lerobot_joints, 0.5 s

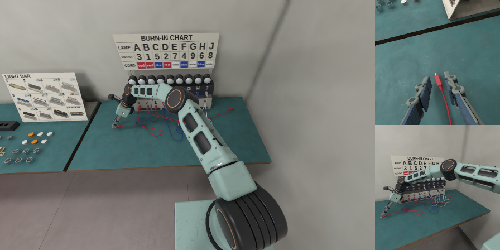R joints -16 81 48 46 -16 43 -62, 596 536 52, -1 61 -79, 100 3 1, 30. Torso joints 356. Camera -3 130 708, 64 -4 -77, -6 -100 0
{"j1.pos": -16.0, "j2.pos": 81.2, "j3.pos": 47.5, "j4.pos": 45.8, "j5.pos": -16.4, "j6.pos": 43.4, "j7.pos": -61.8, "grip.pos": 22, "t1.pos": 355.9}

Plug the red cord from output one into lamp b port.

{"j1.pos": -20.5, "j2.pos": 87.0, "j3.pos": 49.5, "j4.pos": 31.9, "j5.pos": -16.3, "j6.pos": 53.5, "j7.pos": -69.5, "grip.pos": 22, "t1.pos": 355.9}
